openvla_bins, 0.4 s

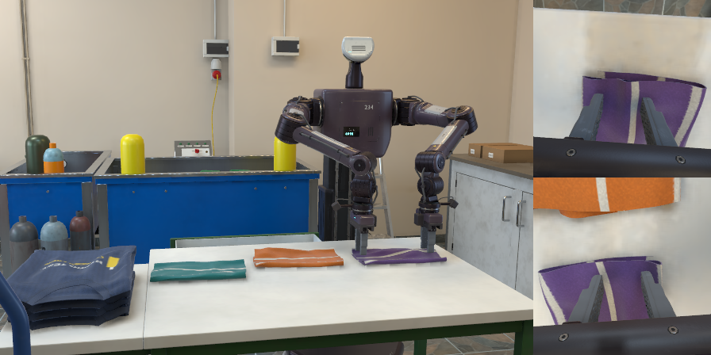R 309 235 1844, -1 99 15, -14 -15 98, 41. L 534 231 1872, -1 99 16, 14 16 -98, 41. Base. Camera 1349, 0 -99 -16

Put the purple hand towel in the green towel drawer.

126 115 126 129 84 121 104 130 115 128 128 84 121 105 128 128 128
